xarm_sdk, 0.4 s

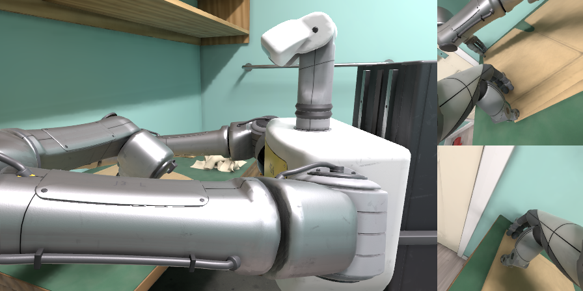R 855 -89 817, 0 0 -100, 93 -36 0, 48, tips 13 19 134, 25 83 135, 6 83 135, -11 84 131. L 454 -28 817, 0 0 -100, -93 36 0, 48, tips 13 -19 134, 25 -83 135, 6 -83 135, -11 -84 131. Base. Camera 221 529 1171, 1 -97 -25, -100 -1 -1
right.set_servo_cartesian([855.1, -89.4, 817.1, 179.9, -0.3, 69.0])
right.set_gripper_position(395)
right.move_thumb(13.3, 18.5, 134.0)
right.move_index(24.7, 82.5, 135.2)
right.move_middle(6.4, 83.3, 134.9)
right.move_ring(-11.2, 83.7, 131.4)
left.set_servo_cartesian([454.3, -28.4, 817.1, -179.8, -0.1, -111.1])
left.set_gripper_position(392)
left.move_thumb(13.4, -18.8, 133.8)
left.move_index(24.7, -82.9, 135.2)
left.move_middle(6.4, -82.7, 135.2)
left.move_ring(-11.2, -83.7, 131.3)
base.move(0.0, 0.0, 0.0)

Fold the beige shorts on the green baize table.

right.set_servo_cartesian([852.1, -88.3, 814.8, 180.0, -0.3, 69.0])
right.set_gripper_position(319)
right.move_thumb(14.3, 23.5, 134.0)
right.move_index(24.7, 78.6, 135.2)
right.move_middle(6.4, 79.3, 134.9)
right.move_ring(-11.2, 77.5, 131.4)
left.set_servo_cartesian([457.4, -29.5, 815.4, -180.0, 0.0, -111.1])
left.set_gripper_position(234)
left.move_thumb(14.4, -22.7, 133.8)
left.move_index(24.7, -77.9, 135.2)
left.move_middle(6.3, -77.6, 135.1)
left.move_ring(-11.2, -77.5, 131.3)
base.move(0.0, -0.1, 0.0)
